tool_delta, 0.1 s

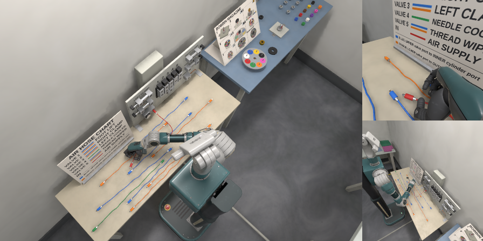R -222 1665 447, -17 85 -51, -95 0 32, 10, tips 18 29 106, 18 64 107, 6 43 74, -10 40 66, -21 39 60. Base. Camera 1702, 4 92 39, 100 -4 0

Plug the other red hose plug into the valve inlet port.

R499501502499500501501t500500500i500500500m500500500r500500500l500500500 B500500500
